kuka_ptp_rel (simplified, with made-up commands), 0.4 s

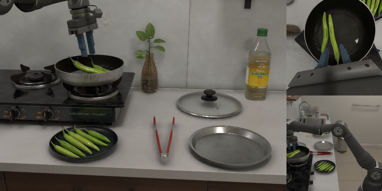R joints -29 49 40 -9 92 96, 644 305 1077, 6 -15 -99, -92 -39 0, 36. Camera -9 -779 1405, 60 71 -37, 77 -64 0

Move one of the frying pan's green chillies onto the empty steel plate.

PTP_REL {A1 -0.21, A2 0.60, A3 4.56, A4 0.06, A5 -5.59, A6 -1.31}
